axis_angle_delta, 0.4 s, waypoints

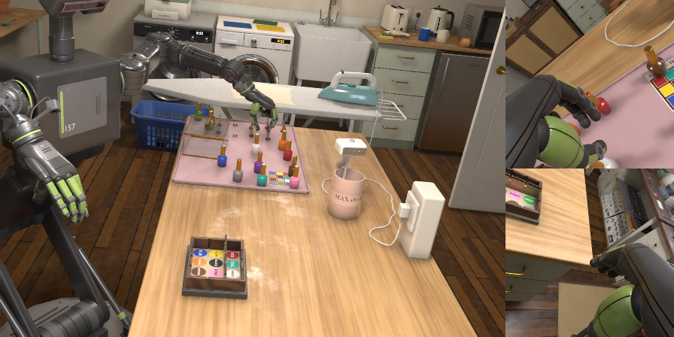R 385 -312 1058, 1 0 -100, 99 15 1, 96, tips 15 -12 123, 21 106 124, 4 106 125, -13 107 122, -28 104 102. L 295 624 967, 9 4 -100, -81 -58 -10, 22, tips 15 -28 124, 24 -66 125, 6 -65 125, -10 -41 66, -21 -39 60. Base. Camera 1207 -950 1626, -47 78 -41, 83 55 11

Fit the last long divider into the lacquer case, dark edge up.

right position: 0.0 0.0 0.1; thumb: 0.0 0.0 0.0
left position: -6.4 13.4 -0.4; rotation: 0.30 0.60 -0.75 0.7; gripper: 2.2; thumb: 0.0 -0.1 0.0; index: 0.0 0.0 0.0; middle: 0.0 0.0 0.0; little: 0.0 0.0 0.0
base: 0.0 0.0 0.0
